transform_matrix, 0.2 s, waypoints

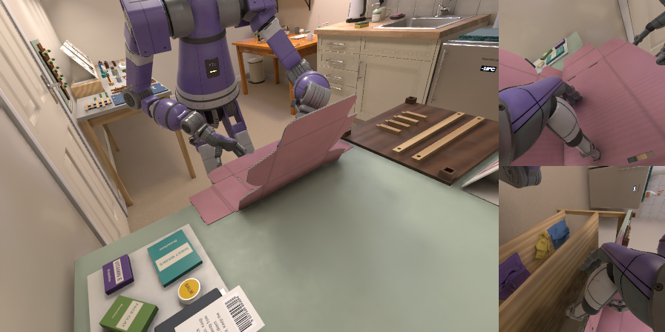R 270 -69 752, 80 -12 -59, -1 98 -21, 72, tips 15 3 124, 21 90 125, 4 91 125, -12 91 122. L 443 68 796, 1 -2 -100, -23 97 -2, 93, tips 15 7 124, 21 -101 125, 4 -100 125, -12 -101 121. Base. Camera 1016 -284 1261, -78 29 -56, 43 89 -14
right matrix: -0.605 -0.006 0.796 0.270 -0.172 0.977 -0.123 -0.069 -0.777 -0.211 -0.592 0.752; gripper: 0.072; thumb: 0.015 0.003 0.124; index: 0.021 0.090 0.125; middle: 0.004 0.091 0.125; ring: -0.012 0.091 0.122
left matrix: -0.973 -0.232 0.009 0.443 -0.232 0.973 -0.016 0.068 -0.005 -0.017 -1.000 0.796; gripper: 0.093; thumb: 0.015 0.007 0.124; index: 0.021 -0.101 0.125; middle: 0.004 -0.100 0.125; ring: -0.012 -0.101 0.121
base: 0.000 0.000 0.000

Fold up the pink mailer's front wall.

right matrix: -0.643 -0.018 0.765 0.272 -0.170 0.978 -0.120 -0.071 -0.746 -0.208 -0.632 0.781; middle: 0.004 0.090 0.125
left matrix: -0.972 -0.233 -0.002 0.441 -0.233 0.972 -0.003 0.069 0.003 -0.003 -1.000 0.790; gripper: 0.094; middle: 0.004 -0.102 0.125; ring: -0.012 -0.102 0.121
